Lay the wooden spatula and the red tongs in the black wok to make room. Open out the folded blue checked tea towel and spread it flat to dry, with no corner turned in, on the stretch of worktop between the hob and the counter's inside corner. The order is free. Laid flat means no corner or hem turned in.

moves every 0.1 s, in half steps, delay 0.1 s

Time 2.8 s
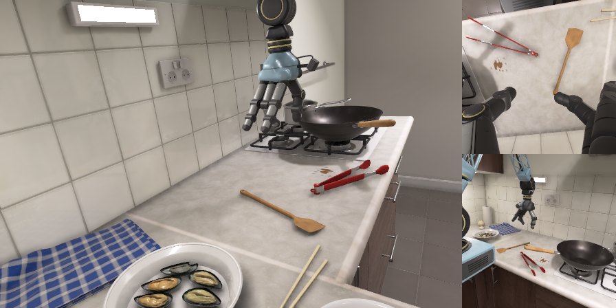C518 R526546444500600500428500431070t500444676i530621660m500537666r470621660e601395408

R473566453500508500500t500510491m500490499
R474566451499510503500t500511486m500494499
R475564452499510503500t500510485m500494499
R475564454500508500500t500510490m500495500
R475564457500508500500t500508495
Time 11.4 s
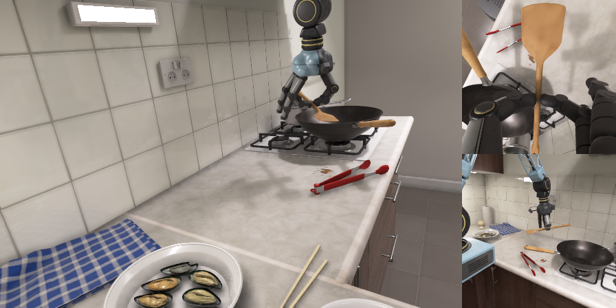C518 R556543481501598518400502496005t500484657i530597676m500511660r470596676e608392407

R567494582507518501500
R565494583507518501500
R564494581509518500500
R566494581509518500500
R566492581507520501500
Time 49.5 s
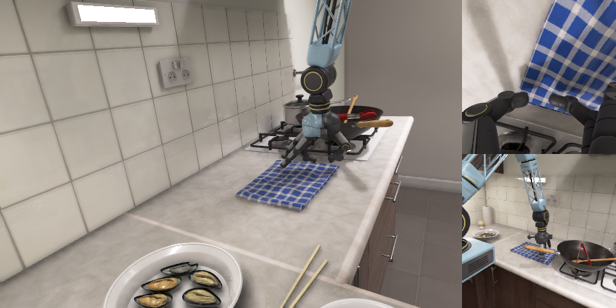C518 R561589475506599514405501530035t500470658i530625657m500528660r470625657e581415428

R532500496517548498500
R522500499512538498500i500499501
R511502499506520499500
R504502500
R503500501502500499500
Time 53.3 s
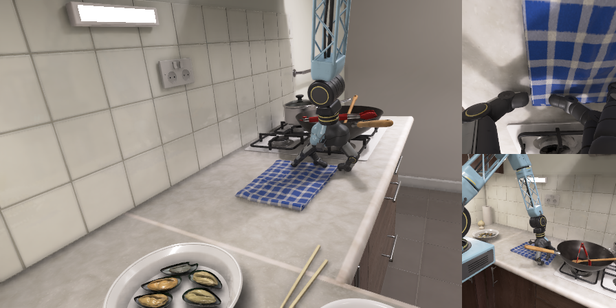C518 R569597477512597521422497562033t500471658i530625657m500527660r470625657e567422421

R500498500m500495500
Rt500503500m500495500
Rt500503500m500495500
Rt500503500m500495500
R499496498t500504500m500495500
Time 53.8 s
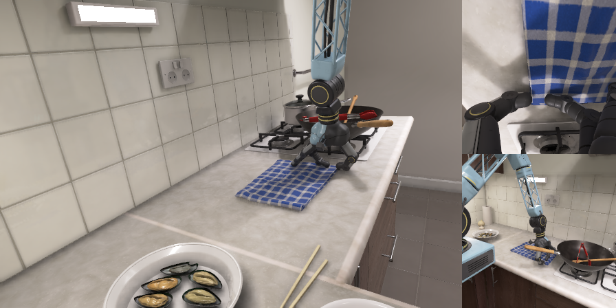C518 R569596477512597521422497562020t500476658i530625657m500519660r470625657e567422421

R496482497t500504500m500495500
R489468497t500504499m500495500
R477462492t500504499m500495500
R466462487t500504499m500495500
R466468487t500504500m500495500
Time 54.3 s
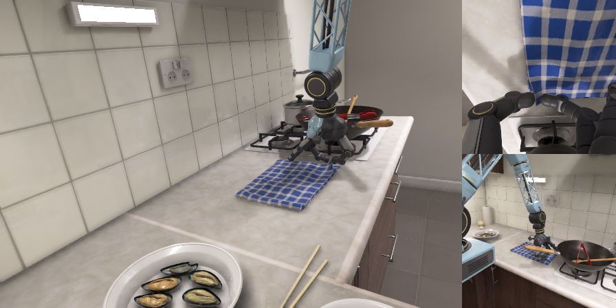C518 R566590475512597520422497562008t500481658i530625657m500512660r470625657e569418416

R472474490t500504500m500495500
R486486494t500504500m500495500
R495496498t500505500m500495500
Rt500505500m500499500
Rt500505499m500500499
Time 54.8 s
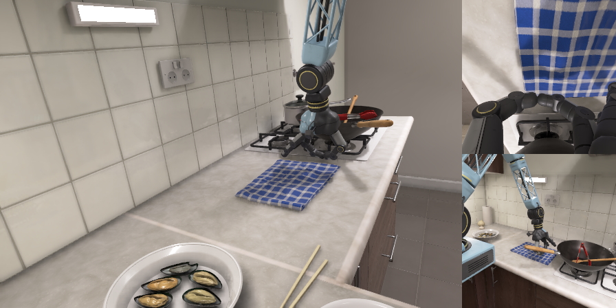C518 R561585473512597521422497562000t500486659i530625657m500506661r470625657e570415410

R503502501t500501499m500500499
R511508503502502499500t500496499m500505499
R520516508t500487501m500514500
R524522510t500484500m500518499
R526522511t500486501m500515500
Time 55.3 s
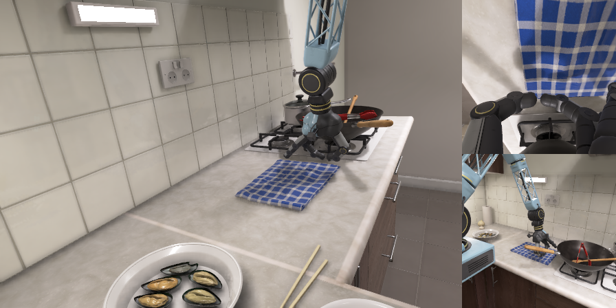C518 R563587474513597521422497563005t500484658i530625657m500512660r470625657e569416411

R523520508
R520520508t500496500
R514520506
R511518503t500499499
R505514502
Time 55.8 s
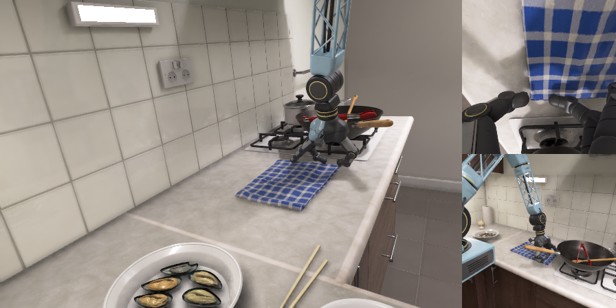C518 R569593477513597521422497563034t500470659i530625657m500527660r470625657e568419417

R500510500
R500510500
R500510500
R500506500
hold
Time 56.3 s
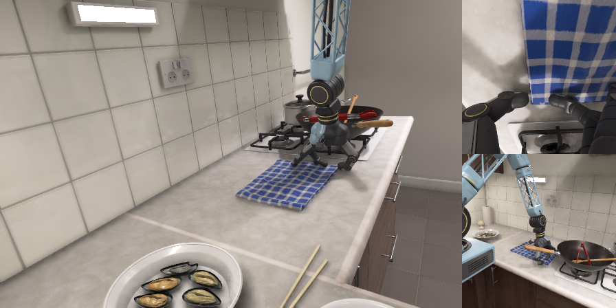C518 R569596477513597521422497563034t500470658i530625657m500527660r470625657e566422419

hold
Rt500502500m500497499
Rt500505500m500495499
Rt500505500m500495500
Rt500504500m500495500
Rt500503500m500495500
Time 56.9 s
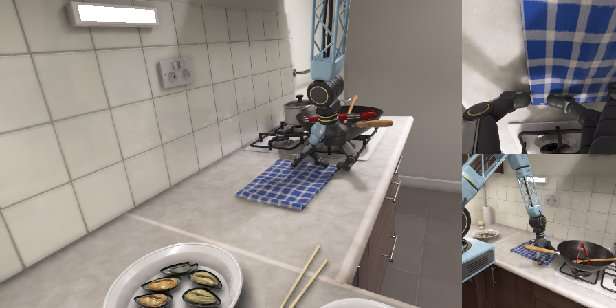C518 R569596477513597521422497563025t500474658i530625657m500523660r470625657e566422419

Rt500503500m500495500
Rt500503500m500495500
Rt500504500m500495500
Rt500504500m500495500
Rt500504500m500495500
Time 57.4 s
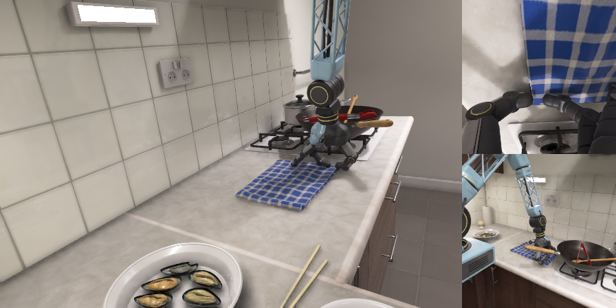C518 R569596477513597521422497563014t500478658i530625657m500516660r470625657e566422419

Rt500504500m500495500
Rt500505500m500495500
Rt500505499m500495500
Rt500505499m500495500
Rt500505499m500495500
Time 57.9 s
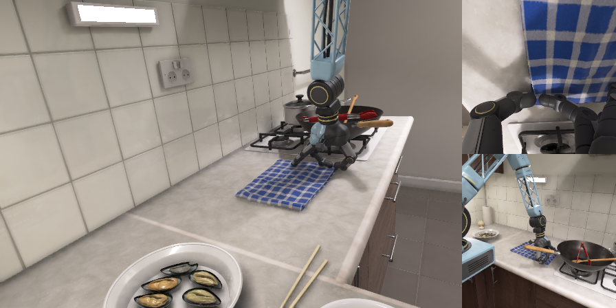C518 R569596477513597521422497563002t500484658i530625657m500509660r470625657e566422419

Rt500505500m500495500
Rt500505500
Rt500506499
Rt500506499
Rt500502498
Rt500504496i500497502m500493496r500497503
R500502500t500506495i500493506m500490494r500493506
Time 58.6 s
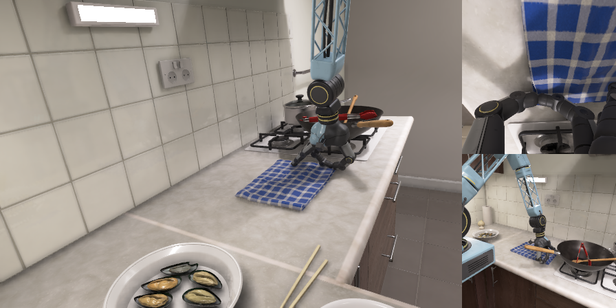C518 R569596477513597521422497563000t500488660i530625657m500506661r470625657e566422419

Rt500508495i500493506m500488493r500493506
Ri500492506r500492506
Ri500492506r500492506
Ri500492506r500492506
Ri500492506r500492505
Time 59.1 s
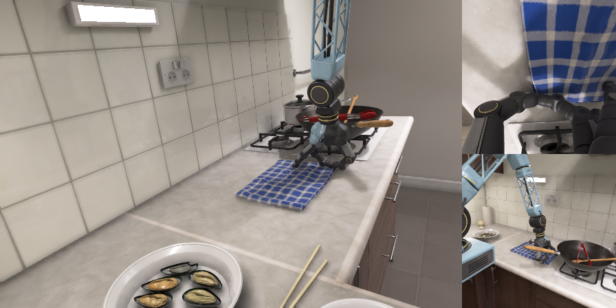C518 R569596477512597521422496563000t500488659i530618662m500505660r470614666e567422419

R502500499r500492505
R499486498i500492506r500492505
R494474497i500492506r500492505
R480466492i500492505r500493504
R469464489i500492505r500496502
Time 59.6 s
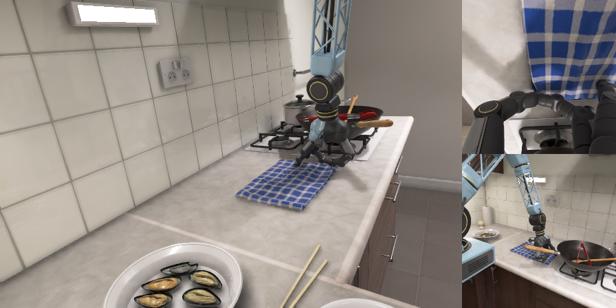C518 R568592476512597521422496563000t500488659i530610668m500505661r470602673e568419418

R469470489i500492505r500498501
R475478491i500492505r500498501
R486488496i500494503
Ri500497501
Rr500499500
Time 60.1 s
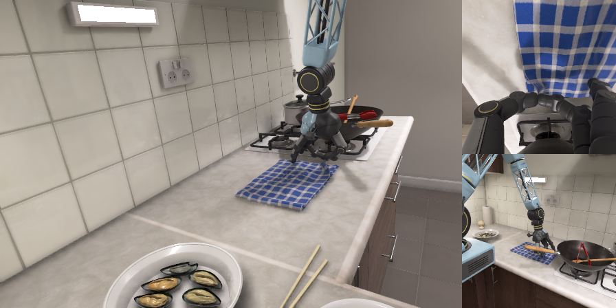C518 R562586474513597521422497563000t500488659i530600675m500505661r470598675e569416410

Ri500497501
R497496499i500496501r500499500
R486482494499494503500r500497501
R473464487497486504500i500498501
R461444482496478505500
R448432475494472506500
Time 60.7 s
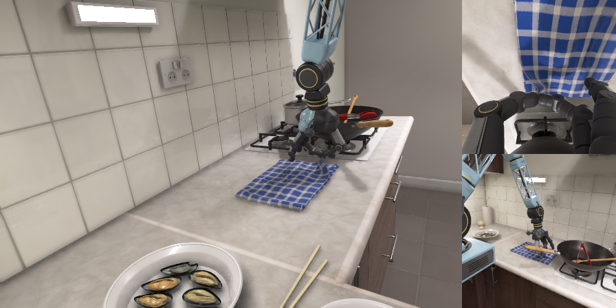C518 R559582473510597521419496559000t500488659i530595676m500505661r470595676e572412409

R440428473493468508500
R436430466491468509500
R433438459491468509500
R429448452493466508500
R427458444493466508500
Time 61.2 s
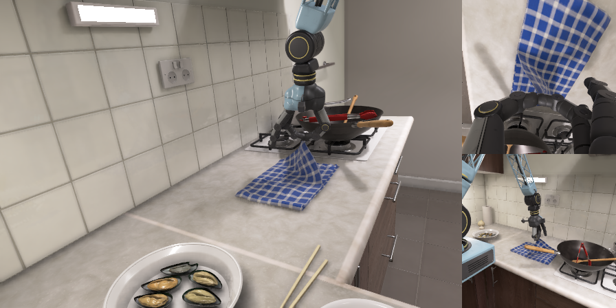C518 R542564464498599516406493533000t500488659i530594676m500505661r470594676e588400405

R427466439491466509500
R428474437491468509500
R427482432491468509500
R431488426491468509500t500505497i500504498m500495496r500504498
R436494423491466509500i500507496r500507497
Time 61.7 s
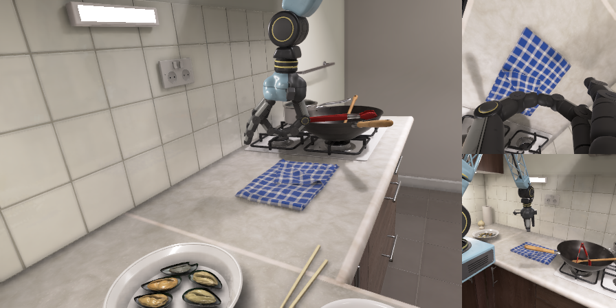C518 R522555447487599508401487503000t500488659i530594676m500505661r470594676e594397405

R445504418491466509500i500508496r500508496
R453514412491466509500t500504498i500499501m500497498r500498501
R464522408491466509500t500502498i500502499m500498498r500502499
R475528407491466509500i500504498r500505497
R484536406491466509500i500508496r500508495
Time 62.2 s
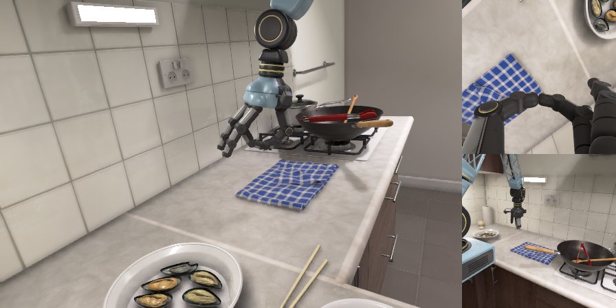C518 R508557424479598496406478473000t500488659i530599674m500507660r470599674e592399408

R489542406491468509500i500507496r500507496
R491542407491468509500i500505497m500498499r500505497
R490542410491470509500i500503498
R492542413490470507500t500501499i500502498r500502499
R495544419492470506500i500502499
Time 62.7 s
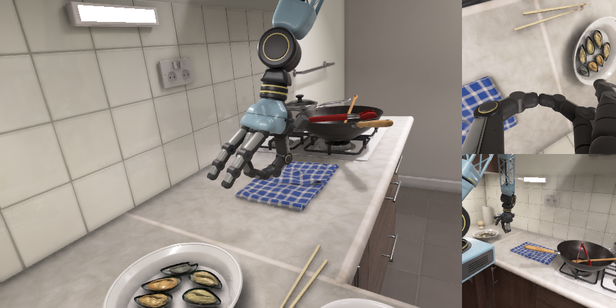C518 R504567399475595482421469447000t500488658i530608669m500508660r470608669e586405416

R496544425493472508500
R497544427493474508500
R498544433492476506500
R498544437494478506500
R498544442494478506500
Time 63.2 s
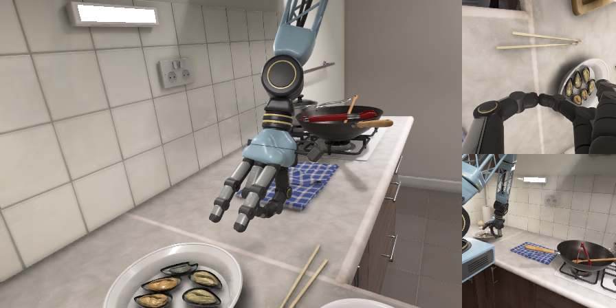C518 R503578378475592470439461431000t500488658i530611668m500508660r470610668e576416424

R500542445494478506500
R500536457496482505500
R501526468497488504500
R502514483497494504500
R502504495498498501500m500498499
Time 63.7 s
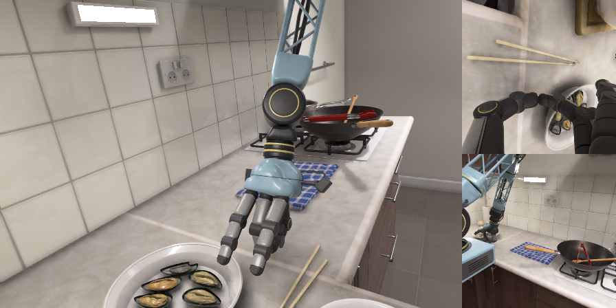C518 R502588364477590462454456423000t500488658i530611668m500508660r470610668e566428428

hold
hold
R503492519501506497500t500501499m500499499r500501499
R508482541502516495500t500495500i500504497m500506500r500505497
R513472563503524494500t500485501i500510492m500517500r500511492
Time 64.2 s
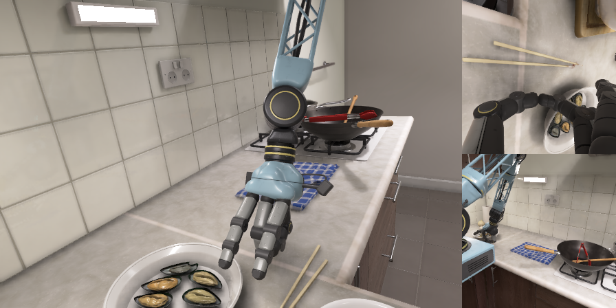C518 R503589365477590462453456424000t500488658i530611668m500508660r470610668e566428429

R516468577506530490500t500479501i500513490m500523500r500513490
R518470588505534488500i500510492
R519476594504536486500m500510500e537456476
R518484602506536486500t500496500i500502498m500503500r500502498e526464472
R517490600507536487500
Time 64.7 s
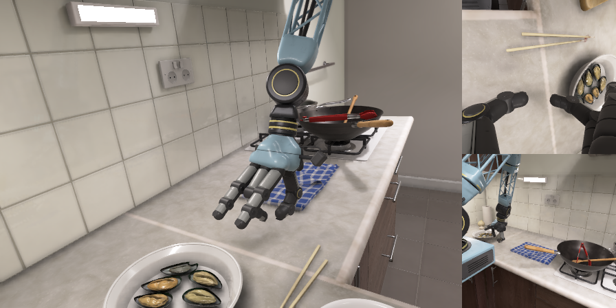C518 R507581387476593472429464439039t500468659i530624658m500530660r470624658e577416426

R517498600507536487500t500501499
R518502602506536486500m500499500
R517504600506534486500
R515504601509534486500t500501500
R517504600509536486500
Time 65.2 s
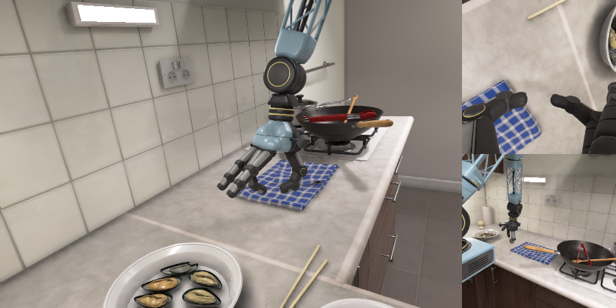C518 R512581414481597484409476466040t500468658i530625657m500530660r470624657e581412423

R517502600507536487500
R517504600507534487500
R516504602509534486500
R514504599509536486500
R515506596507534487500
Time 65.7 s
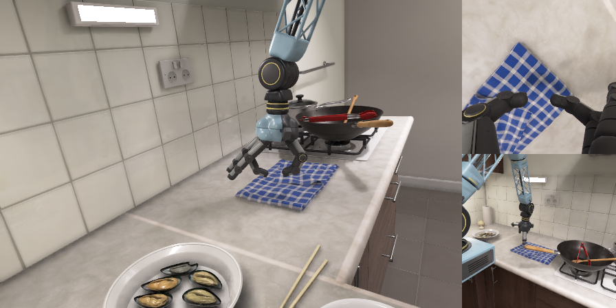C518 R517582442489599494401489497039t500468658i530625657m500530660r470624657e577413421

R516514589505530488500
R514520577506526490500e462530497
R506528545505516493500
R500532513
R502524504
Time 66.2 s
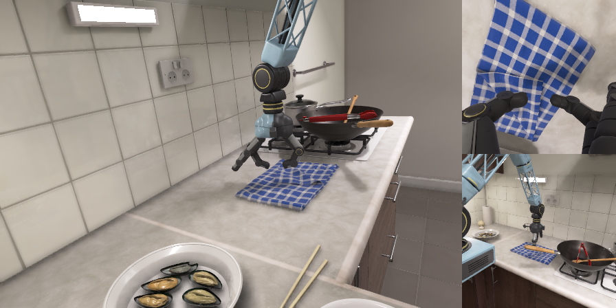C518 R520586463498600500403498523039t500468658i530625657m500530660r470624657e570420422

hold
hold
hold
R500514500500502500500
R502526499500504500500
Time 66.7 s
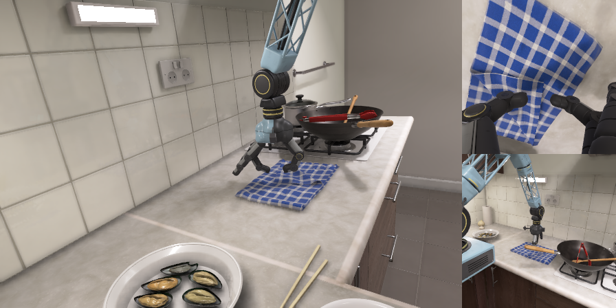C518 R521589464498600500403498523039t500468658i530625657m500530660r470624657e568422422

R502528499500504500500
R500522500
R500514500
hold
hold
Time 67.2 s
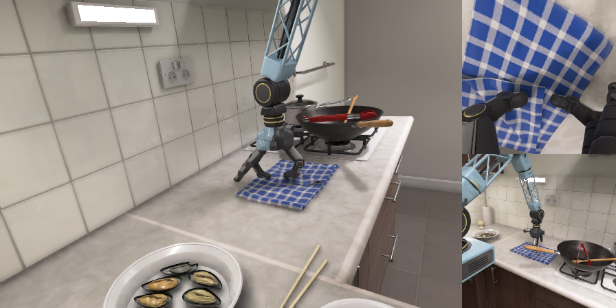C518 R521595464499600500403499525039t500468658i530625657m500530660r470624657e565426424

hold
hold
hold
R502502499
R500504500
R500506500
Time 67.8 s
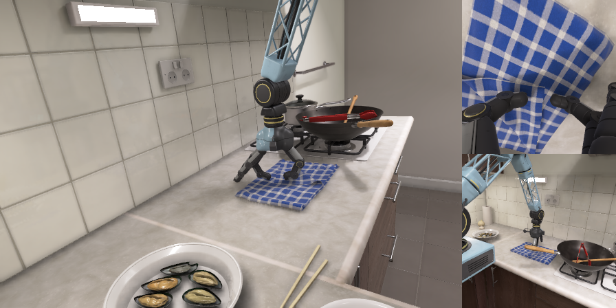C518 R521595464498600500403498525039t500468658i530625657m500530660r470624657e565426424

R500506500
R500506500
R500506500
R500506500
R500506500
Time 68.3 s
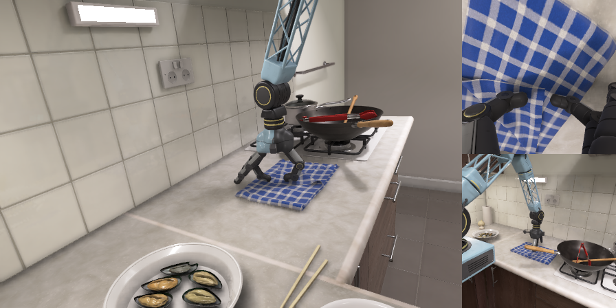C518 R521597464498600500403498525039t500468658i530625657m500530660r470624657e564427425

R500500500
R500498500
Rt500500501
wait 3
Rt500503500m500497500
Rt500505500m500495500
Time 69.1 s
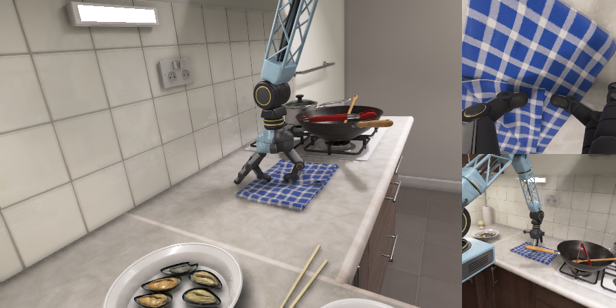C518 R521597464499600500403499525039t500468658i530625657m500530660r470624657e564427425

hold
Rm500495500
Rt500503500m500495500
Rm500495500
Rt500503500m500495500
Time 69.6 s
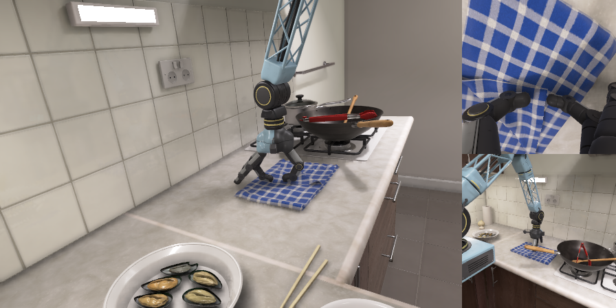C518 R521597464499600500403499525026t500473658i530625657m500523660r470624657e564427425

Rt500503500m500495500
Rt500504500m500495500
Rt500504500m500495500
Rt500504500m500495500
Rt500504500m500495500
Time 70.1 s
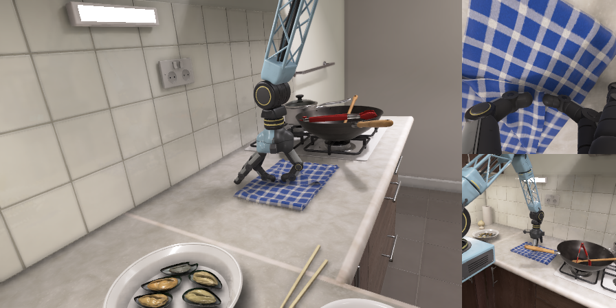C518 R521597464499600500403499525015t500477658i530625657m500515660r470624657e564427425

Rt500504500m500495500
Rt500505500m500495500
Rt500505500m500495500
Rt500505500m500495500
Rt500505500m500495500
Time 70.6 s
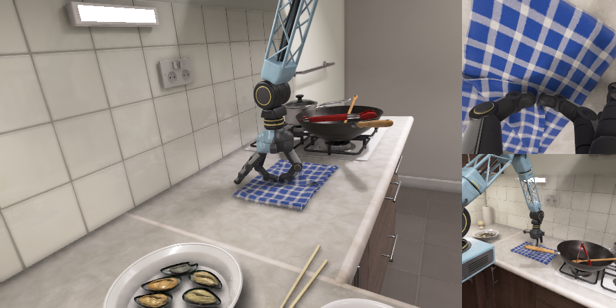C518 R521597464499600500403498525004t500482658i530625657m500509660r470624657e564427425

Rt500505500m500495500
Rt500502498i500499501m500496497r500499501
Rt500506496i500494505m500491494r500494505
Rt500509495i500493506m500486492r500493506
Ri500492506m500486492r500492506
Ri500492506r500492506
Ri500492506r500492506
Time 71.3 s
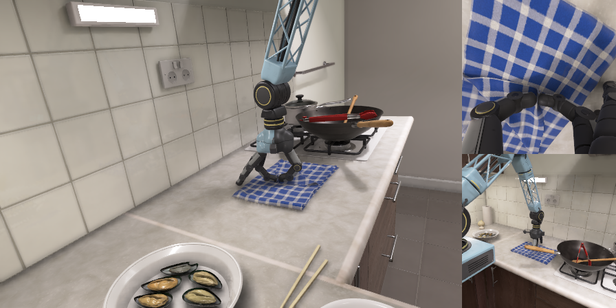C518 R521597464499600500403498525000t500484658i530618662m500508661r470618662e564427425

Ri500492505r500492505
Ri500492505r500492505
Ri500492505r500492505
Ri500492505r500492505
Ri500492505r500492505
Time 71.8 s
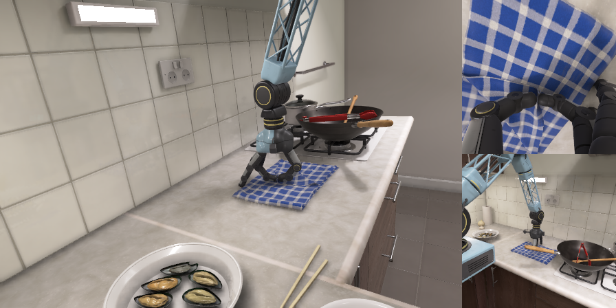C518 R520597464498600501403498525000t500484658i530609669m500508661r470608669e564427425

Ri500492505r500492505
R504502500i500492505r500492505
R505490497i500492505r500492505
R504474495r500493504
R502462490
R499456485r500498501
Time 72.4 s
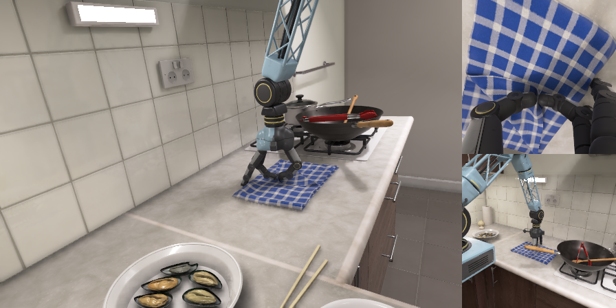C518 R521594463498600501403498525000t500484658i530601674m500508661r470601674e566425424

R498458483r500498501
R499466485i500499500
R500480491
Ri500499500r500499500
Ri500497501
